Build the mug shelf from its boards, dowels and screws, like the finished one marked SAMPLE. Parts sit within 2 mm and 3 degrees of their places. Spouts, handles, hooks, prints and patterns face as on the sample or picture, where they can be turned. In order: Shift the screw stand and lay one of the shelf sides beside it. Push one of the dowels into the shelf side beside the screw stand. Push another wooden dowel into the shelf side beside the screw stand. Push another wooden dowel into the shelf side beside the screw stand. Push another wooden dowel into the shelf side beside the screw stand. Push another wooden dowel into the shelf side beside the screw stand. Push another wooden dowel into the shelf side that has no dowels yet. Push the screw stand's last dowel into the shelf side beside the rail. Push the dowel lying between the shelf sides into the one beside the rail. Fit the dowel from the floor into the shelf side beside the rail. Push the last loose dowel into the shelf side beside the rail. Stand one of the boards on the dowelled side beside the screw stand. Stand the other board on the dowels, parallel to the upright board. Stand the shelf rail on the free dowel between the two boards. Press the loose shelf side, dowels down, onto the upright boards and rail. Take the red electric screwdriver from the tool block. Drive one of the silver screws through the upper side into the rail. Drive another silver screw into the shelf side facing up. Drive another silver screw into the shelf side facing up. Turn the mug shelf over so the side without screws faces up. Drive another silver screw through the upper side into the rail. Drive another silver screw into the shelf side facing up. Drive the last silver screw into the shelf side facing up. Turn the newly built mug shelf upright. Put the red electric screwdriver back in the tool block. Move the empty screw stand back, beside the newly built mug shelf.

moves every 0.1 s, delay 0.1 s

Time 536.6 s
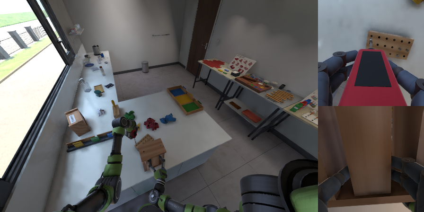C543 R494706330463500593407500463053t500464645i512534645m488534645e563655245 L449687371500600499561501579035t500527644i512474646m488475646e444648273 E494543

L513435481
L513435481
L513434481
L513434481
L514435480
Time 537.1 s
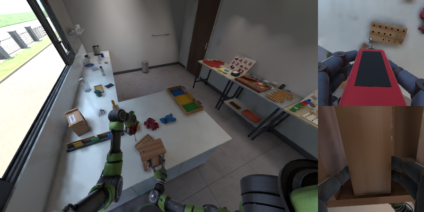C543 R494706330463500593407500463053t500464645i512534645m488534645e562655245 L454661364500600499561501579035t500527644i512474646m488475646e445647274 E494543

L516437477
L520441472
L525452463
L531466455
L534482450
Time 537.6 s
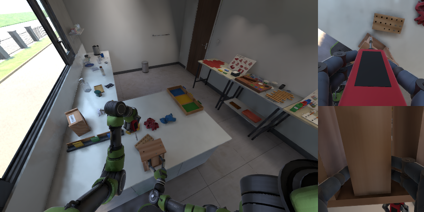C543 R494706330463500593407500463053t500464645i512534645m488534645e563655245 L462638353500600499561501579035t500527644i512474646m488475646e448644280 E494543

L534494451
L526503461
L518508473
L509508486
hold
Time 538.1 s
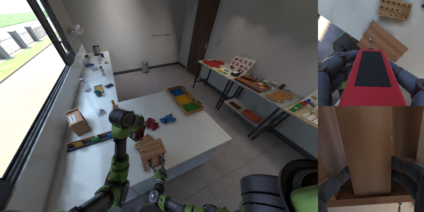C543 R494706331463500593407500463053t500464645i512534645m488534645e562655245 L473637338499600499561501579035t500527644i512474646m488475646e452648272 E494543

hold
hold
hold
L500505498
L501513498
L501519498
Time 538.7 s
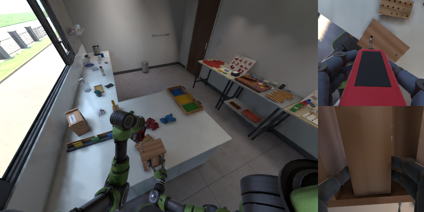C543 R494706330463500593407500463053t500464645i512534645m488534645e562655245 L474638337500600499561501579035t500527644i512474646m488475646e452649270 E494543

L501521499
L501518499
L501516499
L500514499
L500513498
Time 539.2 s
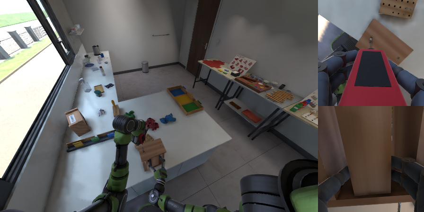C543 R494706330463500593407500463053t500464645i512534645m488534645e562655245 L474646337500600499561501579035t500527644i512474646m488475646e451651264 E494543

hold
L500504498
Rt500540486i500469490m500470491 L500500499
hold
hold
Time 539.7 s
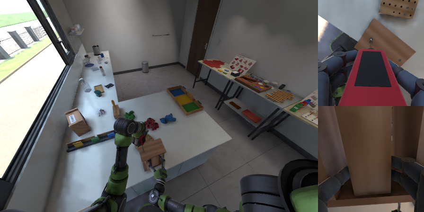C543 R494706331463500593407500463053t500464645i512534645m488534645e562655245 L474650337500600499561501579035t500527644i512474646m488475646e451652261 E494543

L500501499
L500504498
L500507498
L500507498
L500505499
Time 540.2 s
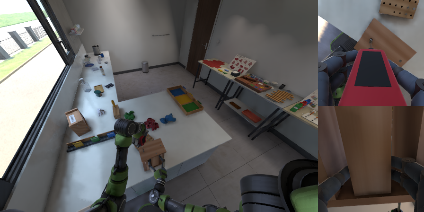C543 R494706330463500593407500463053t500464645i512534645m488534645e562655245 L474652337500600499561501579035t500527644i512474646m488475646e450652260 E494543

hold
hold
hold
L500503499500500500500
hold
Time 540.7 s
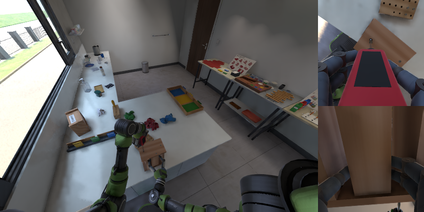C543 R494706331463500593407500463053t500464645i512534645m488534646e562655245 L474652337500600499561501579035t500527644i512474646m488475646e450652260 E494543

hold
L499503498
L499504498
L499506498
L500507498
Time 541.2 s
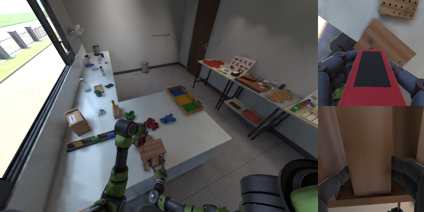C543 R494706331463500593407500463053t500464645i512534645m488534646e562655245 L474652337500600499560501580035t500527644i512474646m488475646e450652259 E494543

L500508498
hold
L499508499
L499508499
L499508499
